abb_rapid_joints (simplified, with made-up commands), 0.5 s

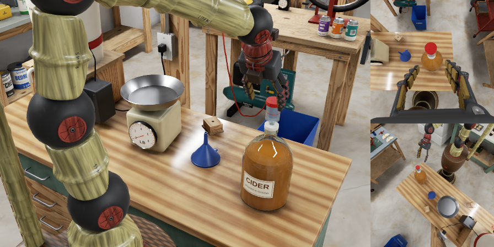R joints 25 -9 9 117 21 38 139, 525 -157 437, 49 2 -87, 4 -100 0, 75. Torso joints 336. Base. Camera -379 -494 974, 70 46 -55, 54 -84 -2
MoveAbsJ [24.7,-9.4,9.5,117.0,21.1,38.3,139.0], v10, fine, tool0;
g_MoveTo 75.2;
Set_torso [335.9];
Set_base [0.0,0.0,0.0];

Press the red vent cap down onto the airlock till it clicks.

MoveAbsJ [24.3,-9.1,7.8,115.3,16.4,43.2,144.2], v40, fine, tool0;
